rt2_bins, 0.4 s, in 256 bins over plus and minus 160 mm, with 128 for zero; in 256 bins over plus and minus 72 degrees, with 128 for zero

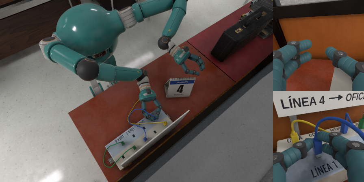R 677 34 78, 94 -30 -14, -30 -95 2, 7, tips 0 -15 144, 12 6 146, -12 11 145. L 613 357 162, 95 28 -14, 26 -95 -15, 22, tips 0 20 145, 12 -19 146, -12 -19 147. Base. Camera 839 -189 844, -38 27 -89, 54 84 2

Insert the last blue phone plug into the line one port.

0 128 128 126 128 128 128 255 128 128 128 128 128 128 128 128 128 128 128 128 128 128 128 211 128 128 128 128 128 128 128 128 128 128 128 128
